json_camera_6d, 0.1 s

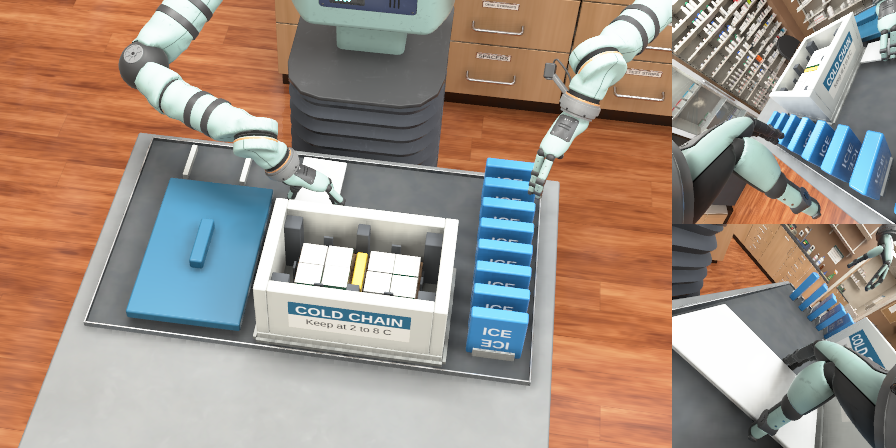R -40 -31 2058, 1 65 76, 99 12 -11, 81, tips 13 -10 103, 18 84 106, 4 84 106. L 354 -87 1878, -1 64 77, 55 -64 54, 81, tips 13 11 103, 17 -88 105, 3 -89 106. Base. Camera 1579, 0 -65 -76
{"right": {"position": [-0.040, -0.031, 2.058], "rotation": [0.162, -0.750, 0.641, 0.987, 0.120, -0.110], "gripper": 0.081, "thumb": [0.013, -0.010, 0.103], "index": [0.018, 0.084, 0.106], "middle": [0.004, 0.084, 0.106]}, "left": {"position": [0.354, -0.087, 1.878], "rotation": [-0.837, -0.423, 0.348, 0.547, -0.638, 0.541], "gripper": 0.081, "thumb": [0.013, 0.011, 0.103], "index": [0.017, -0.088, 0.105], "middle": [0.003, -0.089, 0.106]}, "base": [0.000, 0.000, 0.000]}

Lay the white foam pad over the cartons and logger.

{"right": {"position": [-0.039, -0.058, 2.025], "rotation": [0.161, -0.751, 0.641, 0.987, 0.121, -0.106], "gripper": 0.066, "thumb": [0.013, -0.005, 0.105], "index": [0.018, 0.084, 0.106], "middle": [0.004, 0.082, 0.105]}, "left": {"position": [0.354, -0.087, 1.878], "rotation": [-0.837, -0.422, 0.348, 0.547, -0.638, 0.542], "gripper": 0.080, "thumb": [0.013, 0.011, 0.104], "index": [0.017, -0.089, 0.105], "middle": [0.003, -0.090, 0.106]}, "base": [0.000, 0.000, 0.000]}
